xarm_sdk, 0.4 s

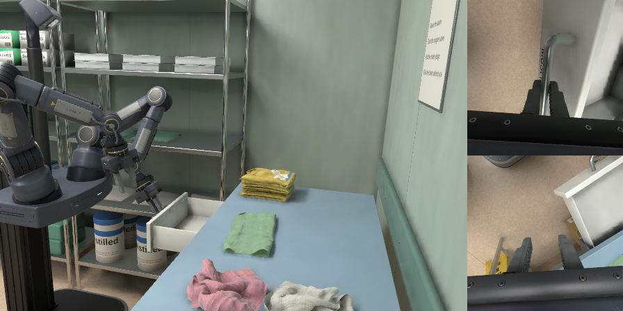R 440 -152 986, 14 17 -98, 42 88 21, 39. L 408 144 776, 55 0 -83, 83 1 55, 12. Base. Camera 1106 -1255 1409, -26 94 -24, 96 27 3
right.set_servo_cartesian([439.9, -152.0, 986.4, 167.8, 3.0, 154.1])
right.set_gripper_position(299)
left.set_servo_cartesian([407.7, 144.4, 776.1, 146.6, 0.3, 90.3])
left.set_gripper_position(91)
base.move(0.0, 0.0, 0.0)

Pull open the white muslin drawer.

right.set_servo_cartesian([439.7, -151.8, 986.6, 167.9, 2.9, 154.1])
left.set_servo_cartesian([394.8, 146.9, 775.7, 147.0, -0.2, 90.1])
left.set_gripper_position(3)
base.move(0.1, 0.0, 0.0)
